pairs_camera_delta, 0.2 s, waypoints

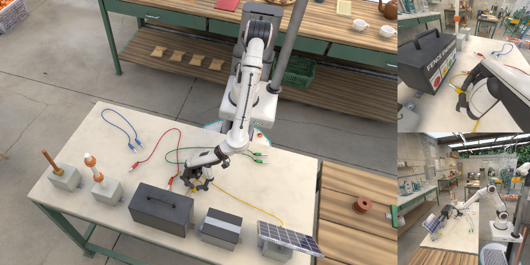R -20 237 1203, -15 90 41, -95 -25 21, 2, tips 25 47 156, 27 76 158, 9 64 89, -15 61 79, -31 60 72. Base. Camera 1985, 3 -61 -79

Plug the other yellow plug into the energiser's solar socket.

position x=+25 y=+21 z=+19 rotation rx=+3.3 ry=-1.3 rz=-0.2 grip=-2 thumb thumb_x=+1 thumb_y=+10 thumb_z=-5 index index_x=+2 index_y=-9 index_z=-5 middle middle_x=+0 middle_y=-1 middle_z=+1 ring ring_x=+0 ring_y=+1 ring_z=+0 little little_x=+0 little_y=+0 little_z=-1 | base forward=+0 left=+1 turn_left=+0.0
